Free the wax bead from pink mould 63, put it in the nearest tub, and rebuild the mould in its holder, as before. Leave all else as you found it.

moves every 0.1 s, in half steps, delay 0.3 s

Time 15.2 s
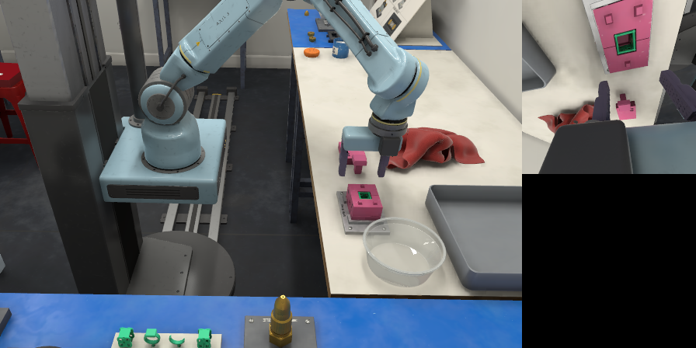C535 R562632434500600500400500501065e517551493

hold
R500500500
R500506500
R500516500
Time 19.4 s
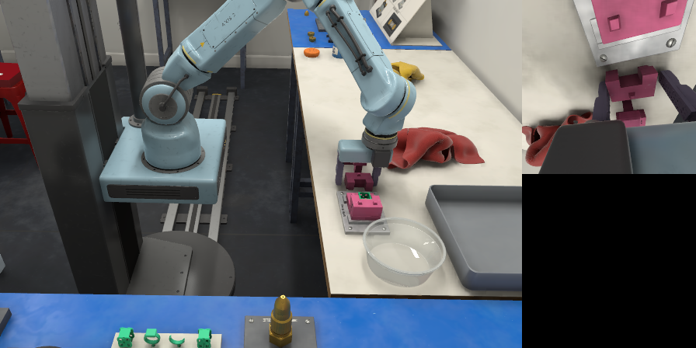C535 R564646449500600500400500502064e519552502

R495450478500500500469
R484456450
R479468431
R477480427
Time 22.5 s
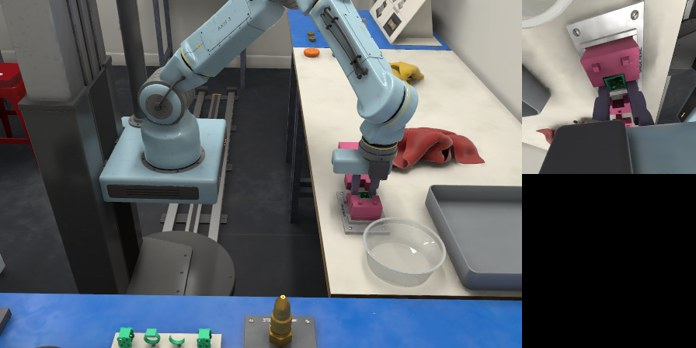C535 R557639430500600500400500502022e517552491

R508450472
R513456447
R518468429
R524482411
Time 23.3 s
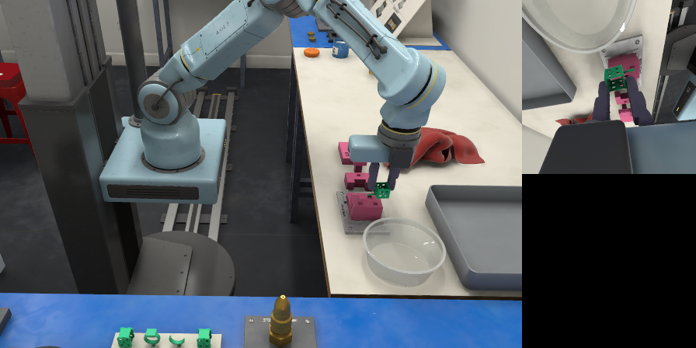C535 R563624412500600500400500503022e519560475

R508526467
R504516486
R500508496
hold
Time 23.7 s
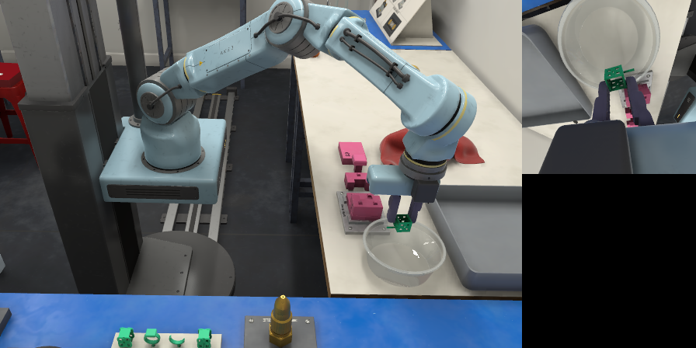C535 R567629396500600500400500503022e521571463

hold
R500514500
R500528500
R500540500
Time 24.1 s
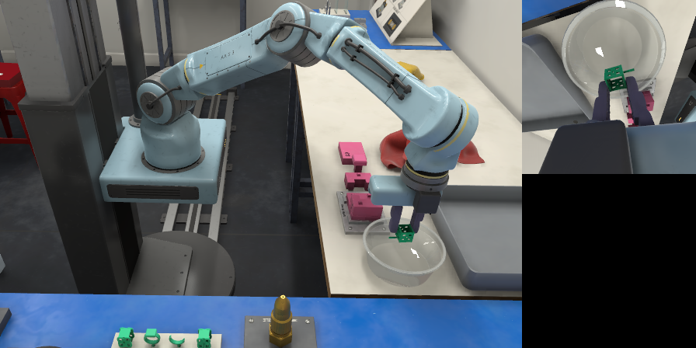C535 R567630395500600500400500503022e522571462

R500544500
R500544500
R500536500
R500524500
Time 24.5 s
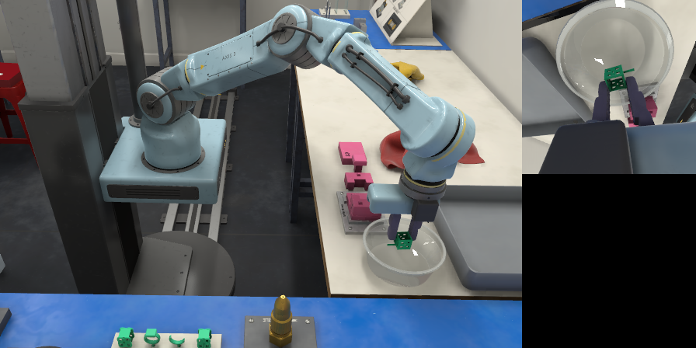C535 R567637395500600500400500503022e523573462

R500514500
R500506500
hold
hold
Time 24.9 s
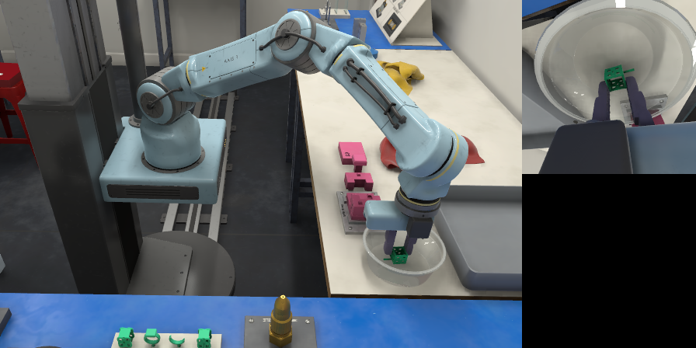C535 R567644395500600500400500503022e524575462

R500502500500500500510
hold
hold
hold
R502492501
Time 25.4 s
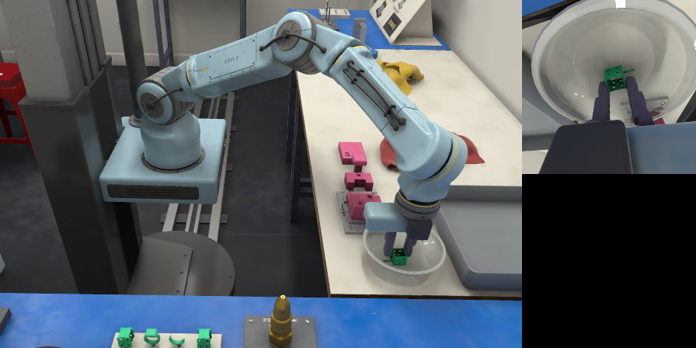C535 R567644395500600500400500503025e524575462

R504478500
R504458500
R501438498
R500426516500500500533
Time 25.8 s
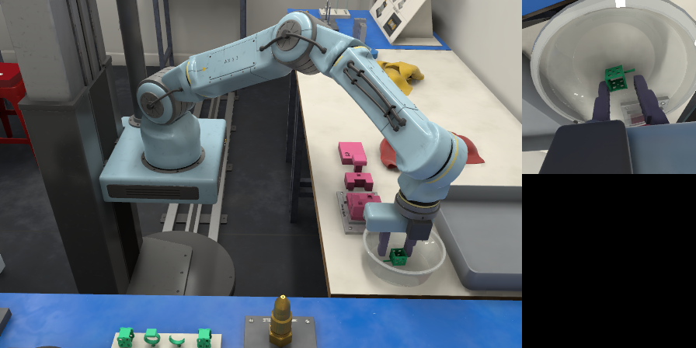C535 R567643396500600500400500503032e524575462

R498430546e493454545
R498452576
R497484594
R494506602
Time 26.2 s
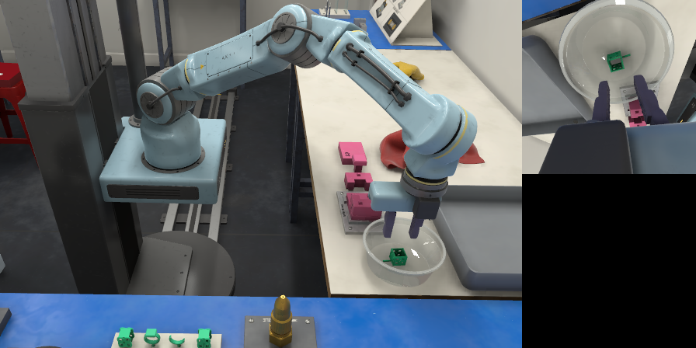C535 R567629398500600500400500503039e522568467

R496518603
R495524600
R495530600500498500500
R495532593
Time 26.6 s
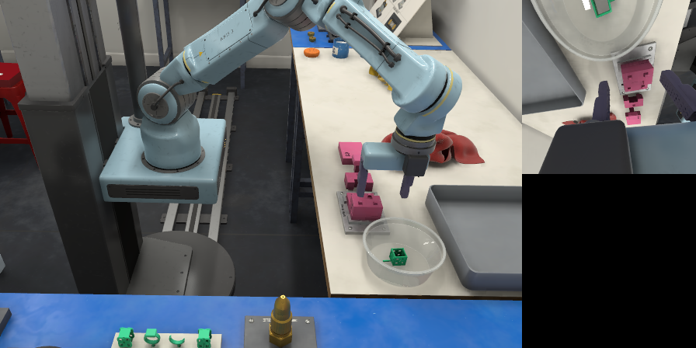C535 R566627419500600500400500503065e520556485

R496534587
R498530569
R498526546
R498518527
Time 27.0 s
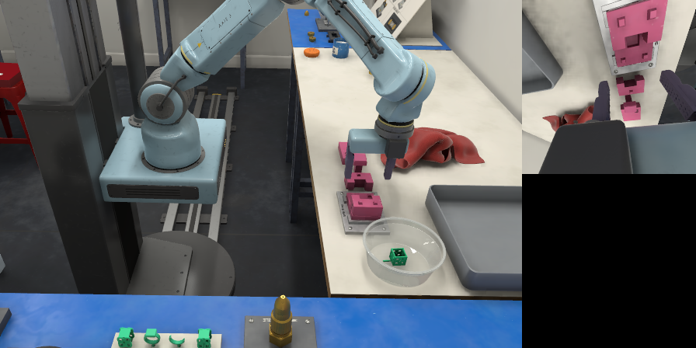C535 R565634440500600500400500502065e517550499

R500508512
hold
R500500500
hold
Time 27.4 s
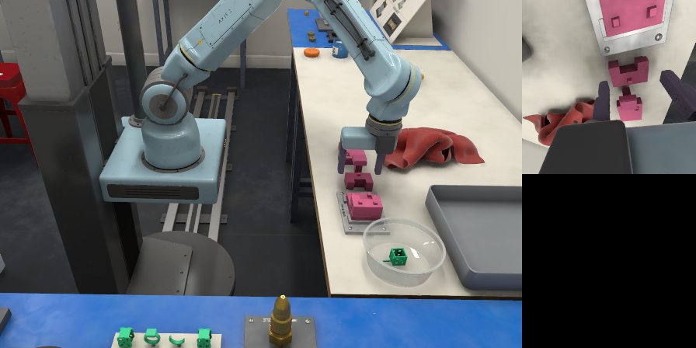C535 R564638449500600500400500502065e517550503

R500506500
R498518499
R498526499
R500528500
R497524501
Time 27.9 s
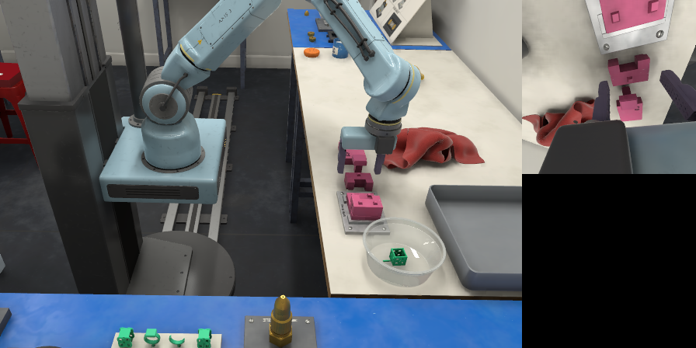C535 R564639449500600500400500501065e517550503

R497516501
R497508501
hold
hold
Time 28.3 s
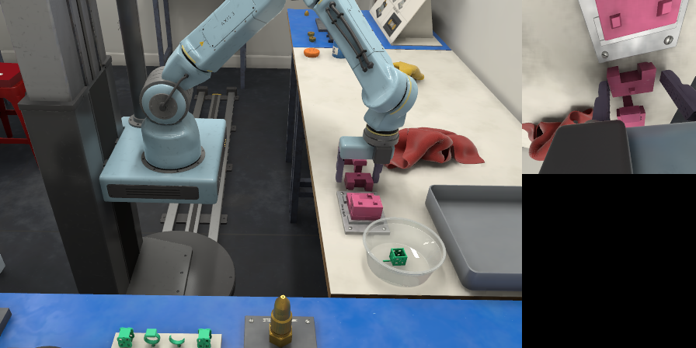C535 R564645449500600500400500502065e519552502

R500500500500500500486
hold
hold
hold
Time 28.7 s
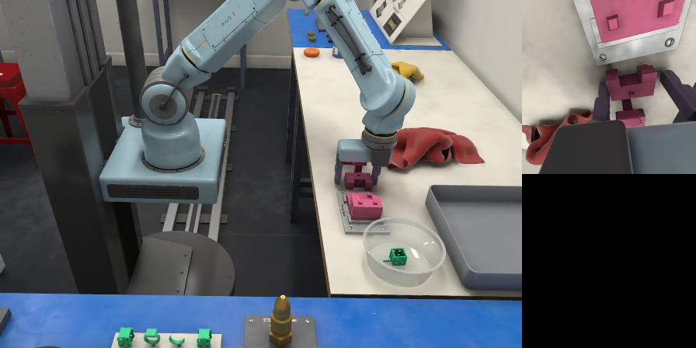C535 R564646449500600500400500502065e519552502

R500500500500500500495
hold
hold
hold
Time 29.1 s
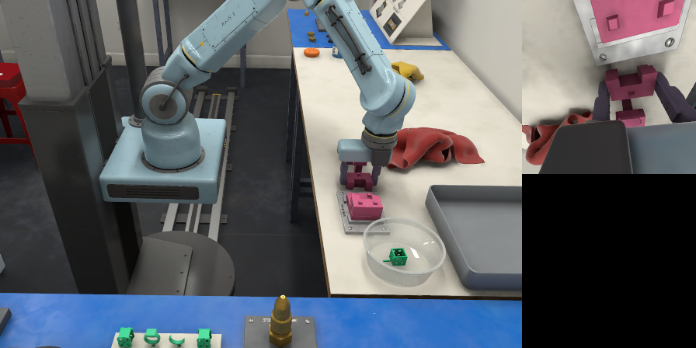C535 R564646449500600500400500502054e519552502

R499488497
R499476495
R496466479
R495462462
R493466446
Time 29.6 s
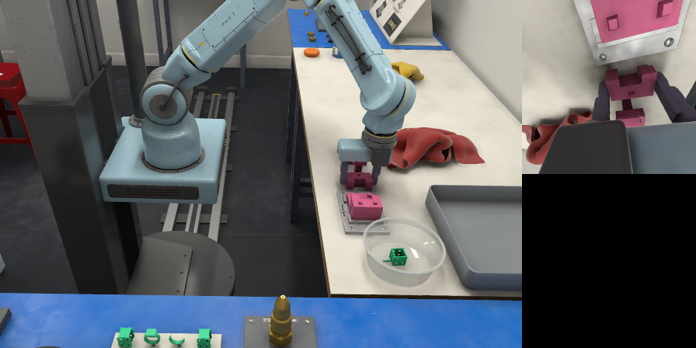C535 R563644449500600500400500502054e518551502

R493476442
R496490446e509514470
R496500457
R496506472
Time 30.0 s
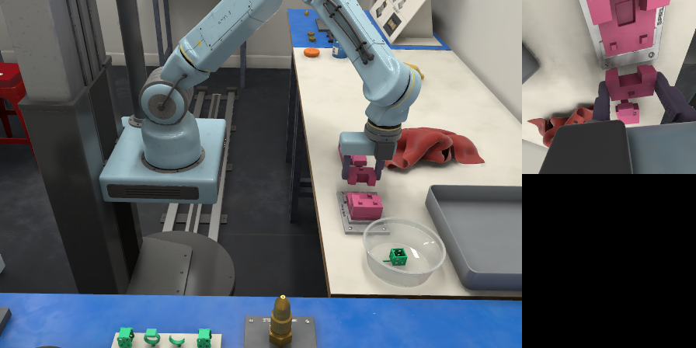C535 R562637440500600500400500501054e517551496

R496510484
R500508496
hold
hold
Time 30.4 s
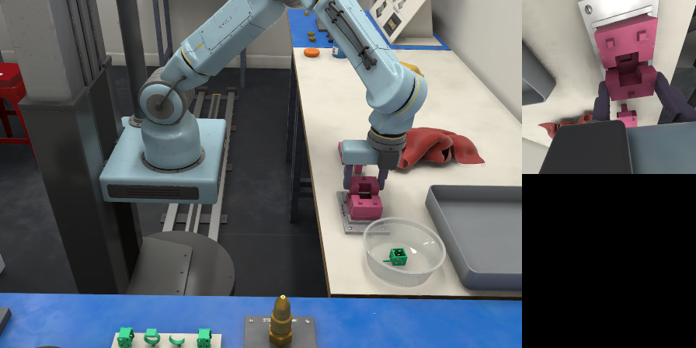C535 R561637432500600500400500502054e519553492

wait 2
R499502497500498500500
R499506497
R501508498
R500510500
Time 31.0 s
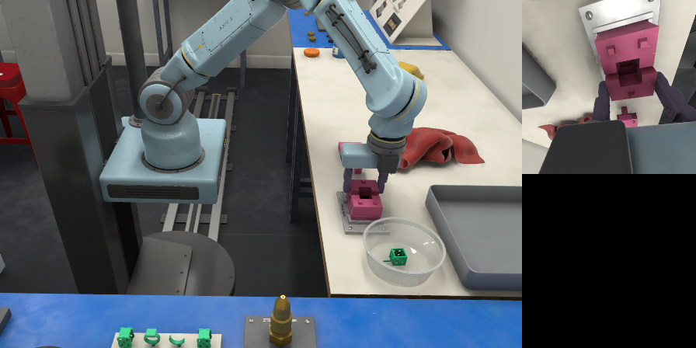C535 R562637431500600500400500501054e519553492

R500508500
R500508500
hold
hold
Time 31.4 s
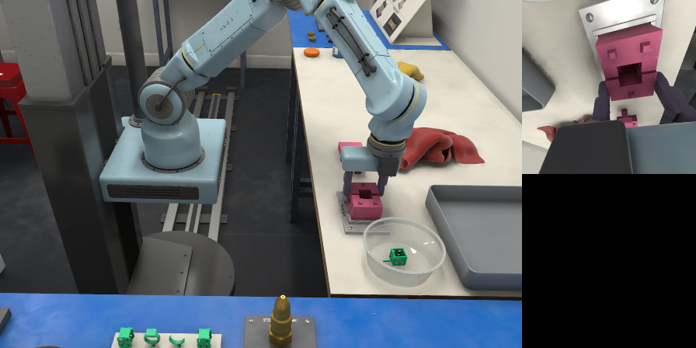C535 R562639431500600500400500501054e519554491

R500502500500500500510
hold
hold
hold
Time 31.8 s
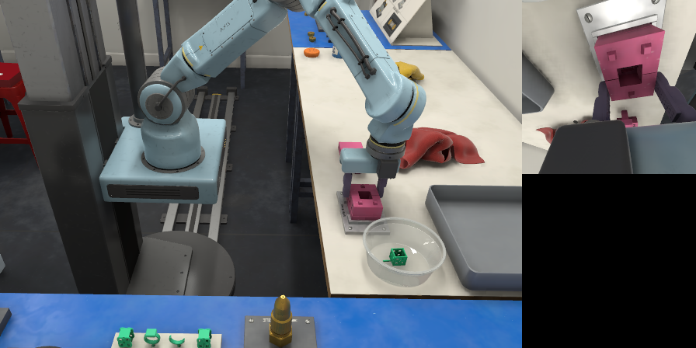C535 R562640431500600500400500501054e520554491

R500498500
R503490499
R504478500
R503464502
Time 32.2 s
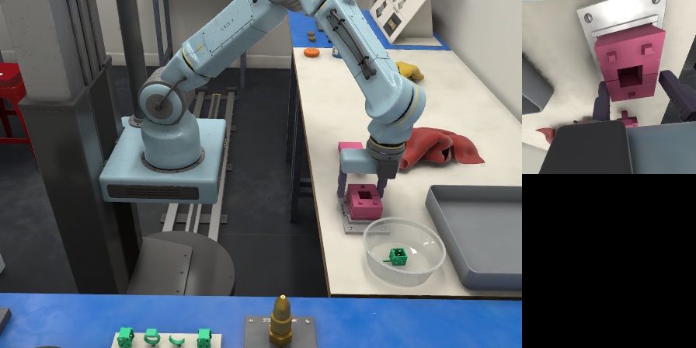C535 R562640431500600500400500501064e520554491

R502454508500500500475
R501458533
R501470564
R502488585502502501500
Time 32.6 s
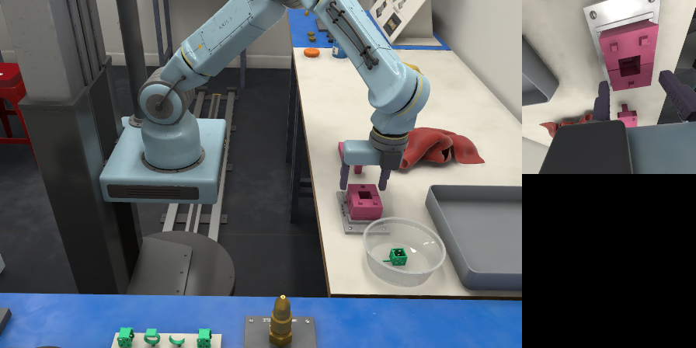C535 R562632432500600500400500501061e517552493

R502504593
R503516584
R501518571
R503520553
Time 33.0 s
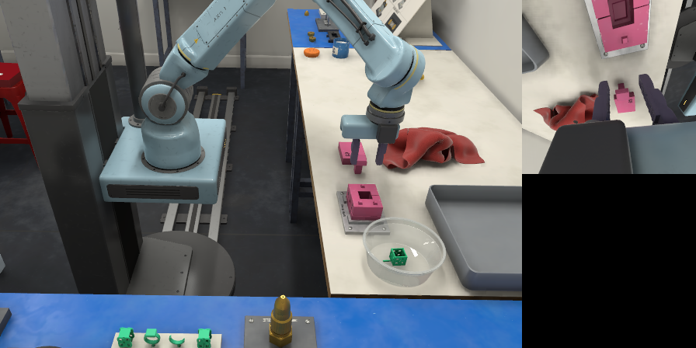C535 R562629449500600500400500502039e512546503

R502518534
R501512514
R499504506
hold
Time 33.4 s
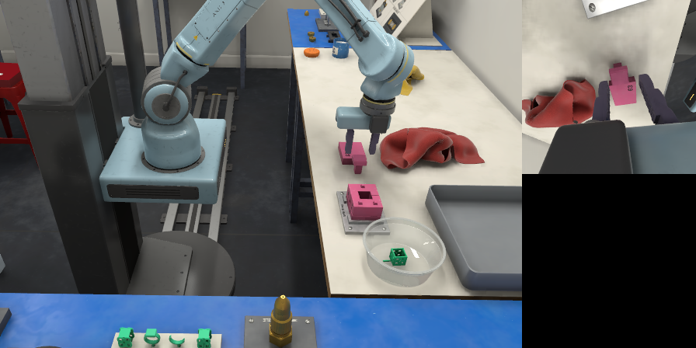C535 R563634460500600500400500502039e511545510

hold
R501508498
R501516498498500499500
R501522498
R499520502
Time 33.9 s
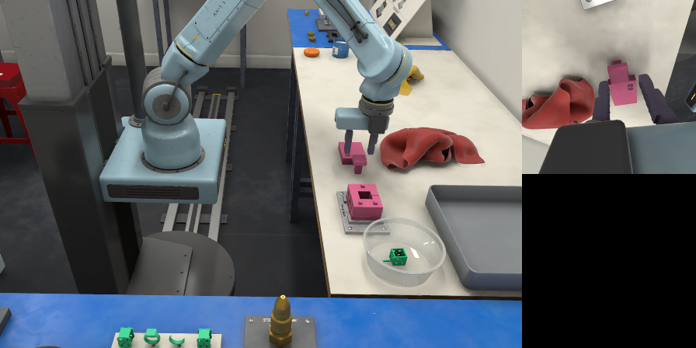C535 R562634461500600500400500501039e511545510

R497516501
R496510500
hold
hold
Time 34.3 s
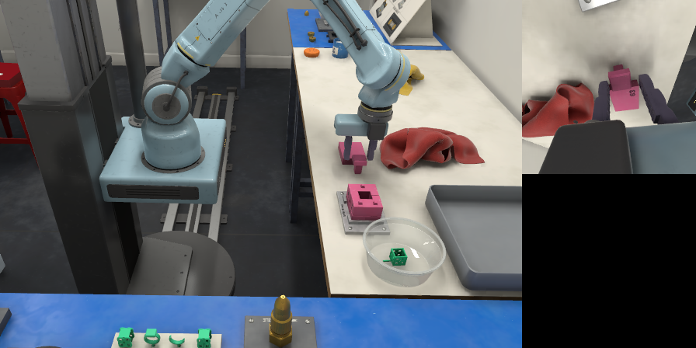C535 R562639461500600500400500501039e513546510

R500500500500500500486
hold
hold
hold
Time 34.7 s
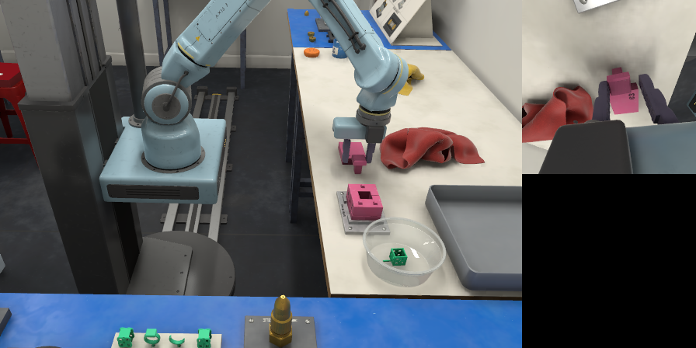C535 R562640461500600500400500501039e513546510

R500500500500500500496
hold
hold
R500486496
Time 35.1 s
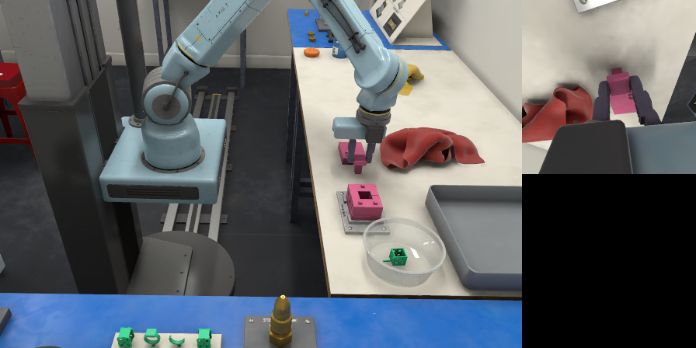C535 R562640461500600500400500502027e513546510

R499472486
R494464464
R492462441
R491458419501500503500
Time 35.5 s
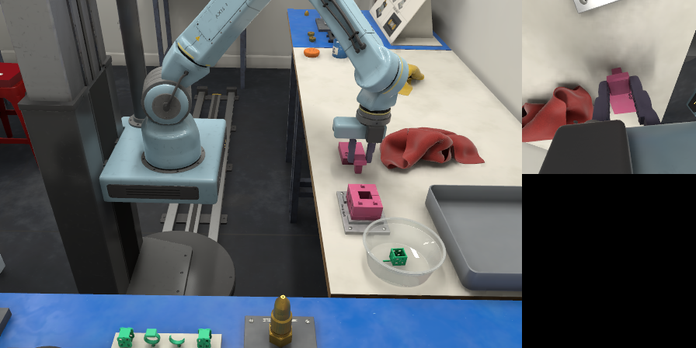C535 R562637460500600500400500501027e512546510

R490460409
R490468409
R489474414499502502500e513518452
R491488427e515522460
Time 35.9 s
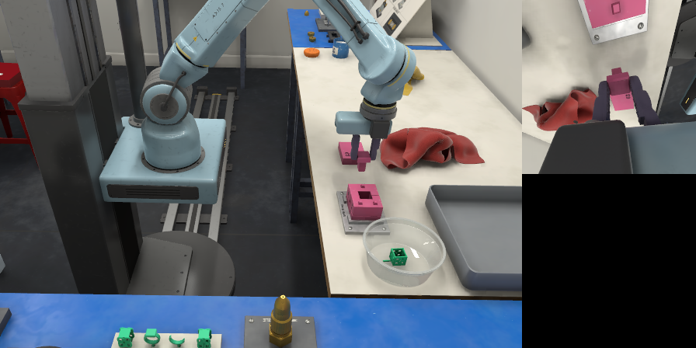C535 R561629446499600500400499501027e512546500

R493502446
R495512469
R500518488
hold
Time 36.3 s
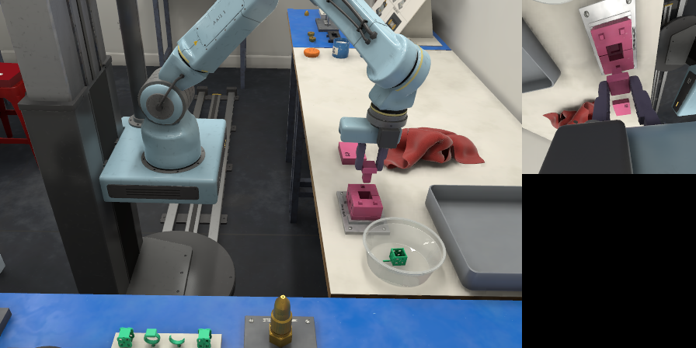C535 R559624429498600500400498502027e514550491

R500504500
hold
R500500500
hold
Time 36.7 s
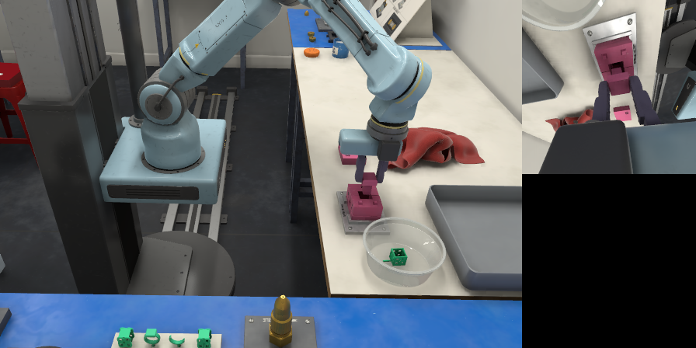C535 R558627426498600500400498502027e515551490

R498504499500498500500
R500510500
R500512500
R500512500
R500510500
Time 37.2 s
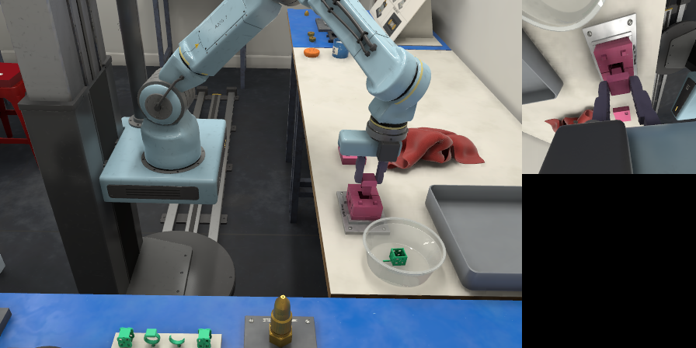C535 R558628426498600499400498501027e516551489

R500510500
R499512502
R500512500
R500510500
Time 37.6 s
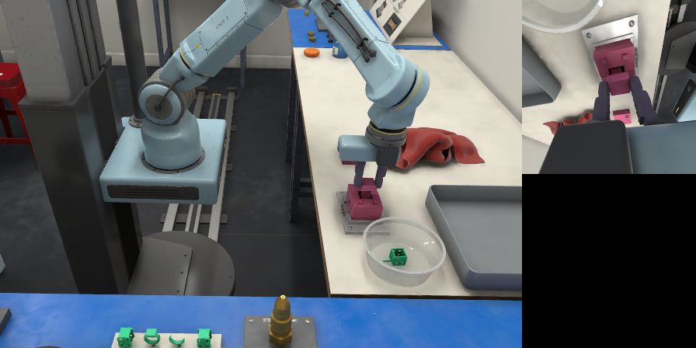C535 R558631426498600500400498501027e516552489

R500510500
R500512500
R500510500
R500510500
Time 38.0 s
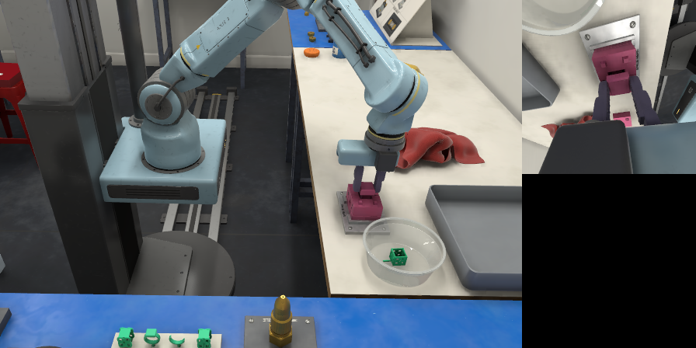C535 R558633426498600499400498501027e517553489

R500510500
hold
R500500500
hold
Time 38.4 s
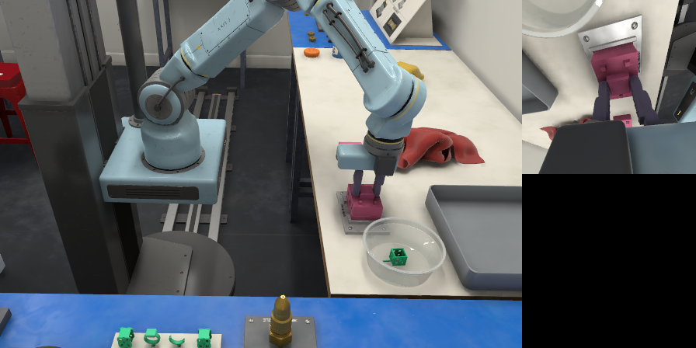C535 R558635426498600500400498501027e518553489

hold
hold
hold
R500500500500500500510
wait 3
R500498500
R503488499
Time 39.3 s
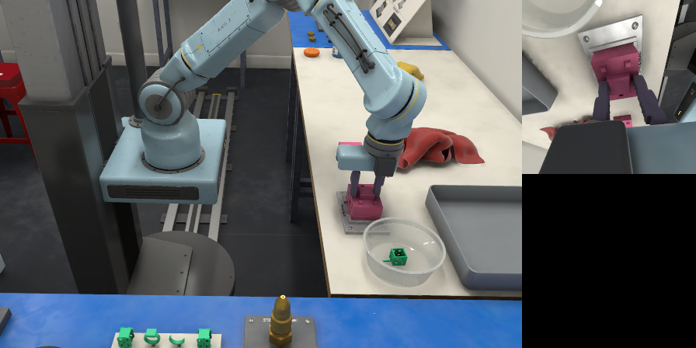C535 R558635426498600500400498501037e518553489

R505474503
R506466525
R509464550500500500528
R511476577501500498500
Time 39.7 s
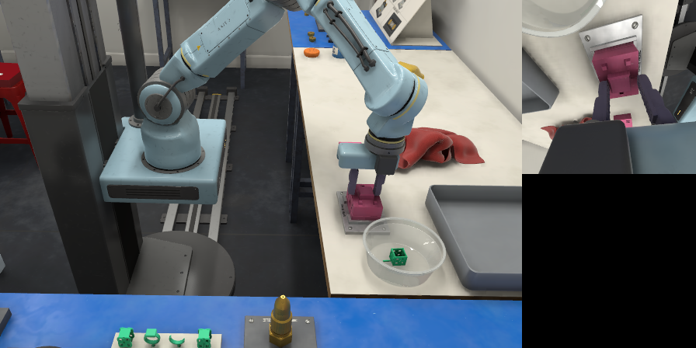C535 R559632426498600500400498501037e517553489

R514490595
R516502601
R516510604
R515516603501502498500
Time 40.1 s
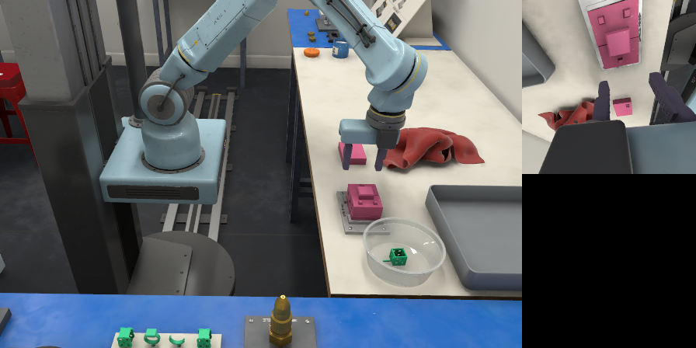C535 R561627442499600500400499501064e513547499

R514522600
R512528592
R511532582503500499500
R507532554
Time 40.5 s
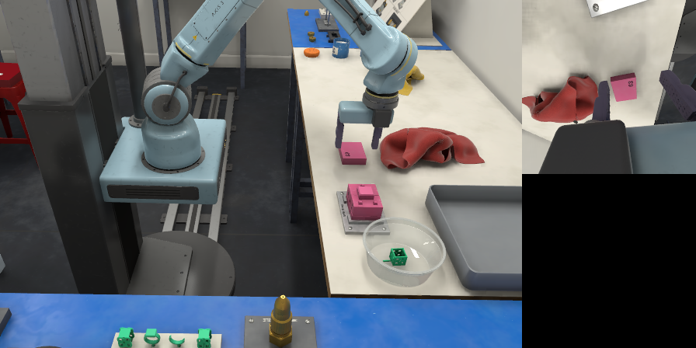C535 R564631464500600500400500502065e509544512

R505532531
R503520514
R500506504
hold
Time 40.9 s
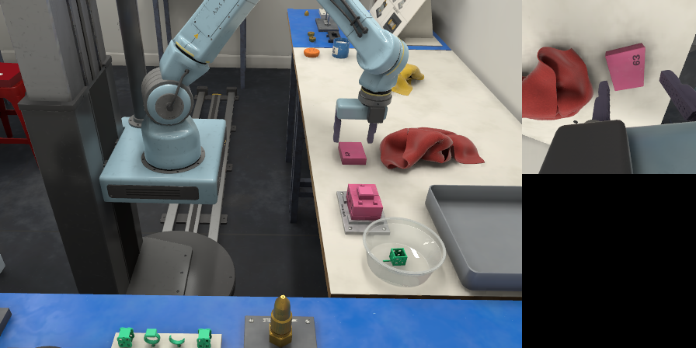C535 R565638477500600501400500502065e510545518

hold
R501510498498498499500
R500522500497498501500
R500530500
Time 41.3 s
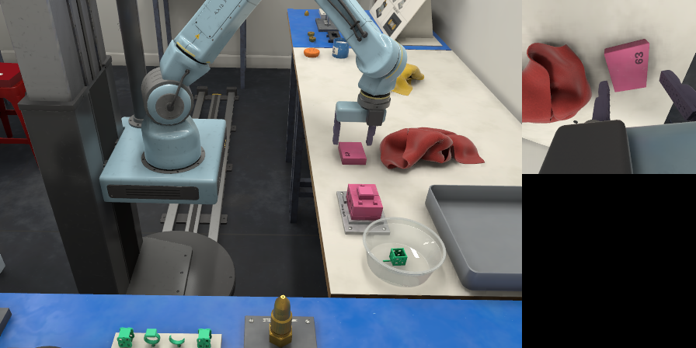C535 R565639478500600501400500502065e510545519

R500528500
R498522499
R497512501
R496506500
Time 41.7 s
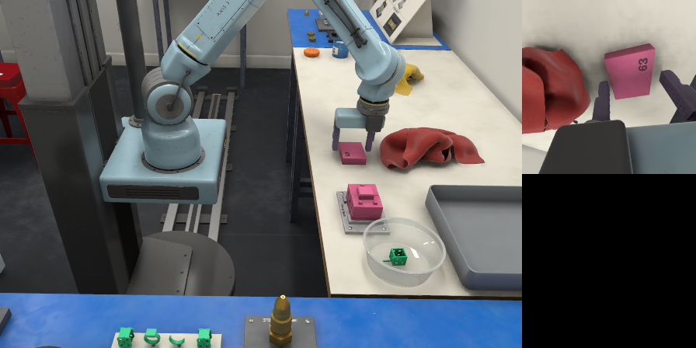C535 R565644478499600500400499501065e513547519

R497502501
hold
R500500500498500499486
hold
